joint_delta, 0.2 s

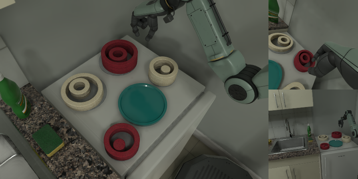R joints 12 26 104 11 -92 -13, 701 -75 1073, 4 1 -100, 100 8 4, 14, tips 19 33 149, 21 79 150, 8 52 90, -14 48 80. Torso joints 740. Base. Camera 358 485 1614, 32 -49 -81, -81 -59 3

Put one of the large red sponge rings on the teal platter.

R499489431505583481501t500500500i500500500m500500500r500500500 B500500500
